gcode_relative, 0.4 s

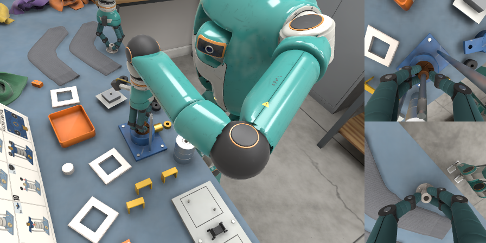R 338 -369 28, -1 1 -100, -78 63 1, 11, tips 0 -15 144, 12 11 145, -12 15 146. L 384 98 72, 0 0 -100, -71 -71 0, 12, tips 0 14 144, 12 -16 146, -12 -15 146. Base. Camera 560 542 629, -38 -55 -75, -88 45 12

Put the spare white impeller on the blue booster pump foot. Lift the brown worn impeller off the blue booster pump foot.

T1 G91 G1 X2.9 Y31.7 Z40.8 A0.0 B0.0 C0.0 S0.0
T1 M100 (thumb) 0.0 -2.2 0.3
T1 M100 (index) 0.0 1.1 0.0
T1 M100 (middle) 0.0 1.0 0.1
T2 G91 G1 X0.5 Y0.2 Z49.1 A0.0 B0.0 C0.0 S0.0
T2 M100 (thumb) 0.0 -10.7 -7.0
T2 M100 (index) 0.0 8.8 -5.1
T2 M100 (middle) 0.0 8.2 -4.3
